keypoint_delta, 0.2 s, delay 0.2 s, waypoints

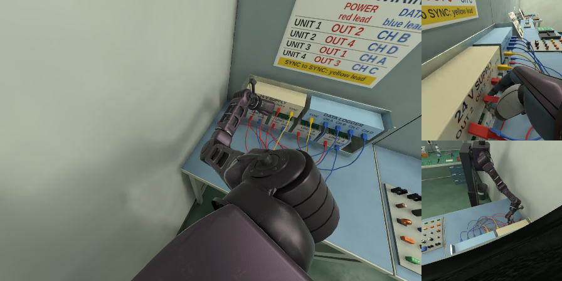R 280 491 556, 35 67 66, 88 0 -47, 0, tips 7 35 101, 13 54 106, 5 38 53, -9 36 47, -18 35 43. Base. Head -45 55. Camera 1526, 0 82 58, 100 0 0

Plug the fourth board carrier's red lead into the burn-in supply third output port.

R504502500491503502500503498t509524487i507465482m500500501r500500500l500499502 B500500501 E500500
